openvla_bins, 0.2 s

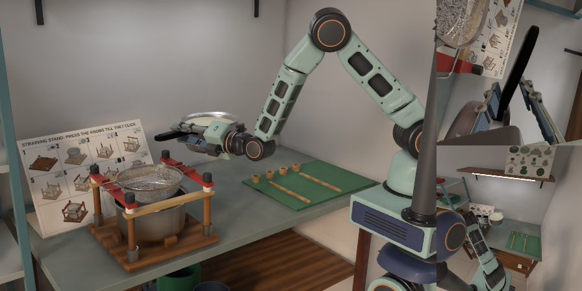R -112 -38 1419, -80 -15 58, -33 -69 -64, 39. Base. Camera 1551, 1 -95 -32

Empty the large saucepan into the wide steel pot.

118 127 103 127 122 126 0 128 128 128
